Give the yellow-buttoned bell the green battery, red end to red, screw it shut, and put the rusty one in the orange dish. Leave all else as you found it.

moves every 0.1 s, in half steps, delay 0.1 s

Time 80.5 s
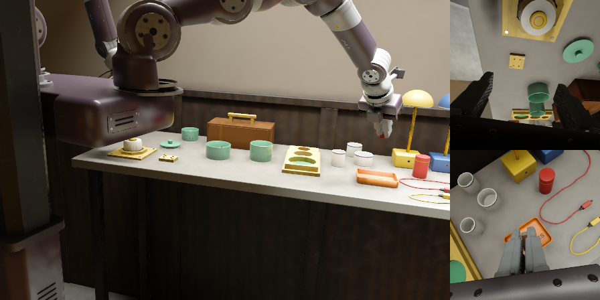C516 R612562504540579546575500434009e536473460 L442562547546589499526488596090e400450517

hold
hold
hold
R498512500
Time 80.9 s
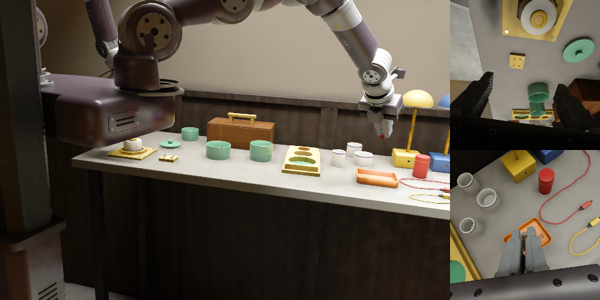C516 R612562504540579546575500434009e537473460 L442562546547588499526488596090e400450517

R500528502
R500552504
R500570506
R500586506
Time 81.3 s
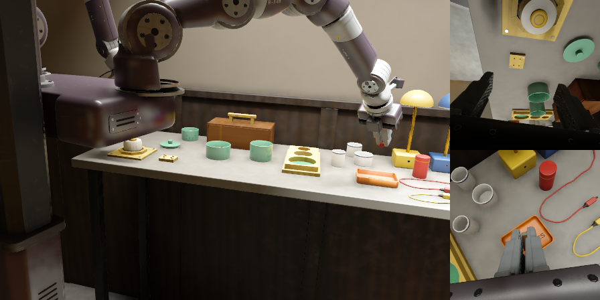C516 R612573505540579546575500434009e539481461 L442562546547589499526488596090e400450517

R500588506
R500582504
R500570502
R498550500
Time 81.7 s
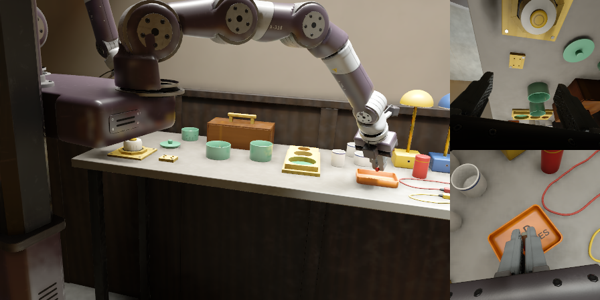C516 R613588506540579546575500434009e540493462 L442562546547589499526488596090e400450517

R498532500
R498512500
hold
R498496498
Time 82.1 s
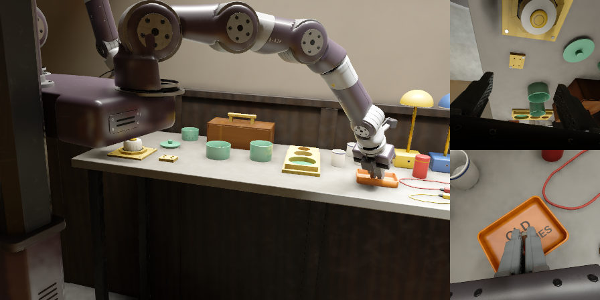C516 R613595506540579546575500434009e541501462 L442562546547589499526488596090e400450517

hold
R496496498500500500517
hold
hold
hold
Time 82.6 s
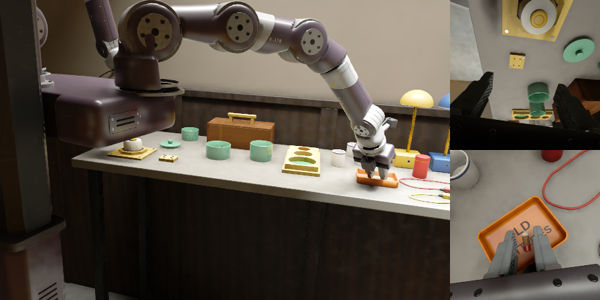C516 R613595506540579546575500434026e541501462 L442562546547589499526488596090e400450517

R498492500
R498468500
R496440498
R484416493
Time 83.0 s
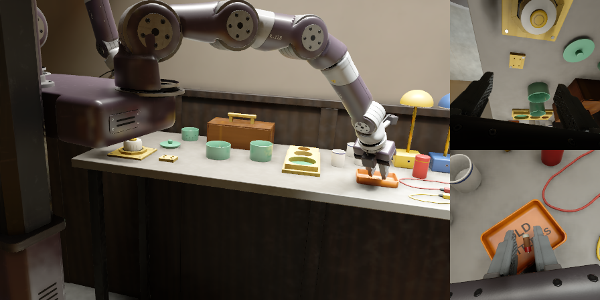C516 R613589506541579546575500434026e540496462 L442562546546589499526488596090e400450517

R469408486
R451412477
R436428469
R440446471
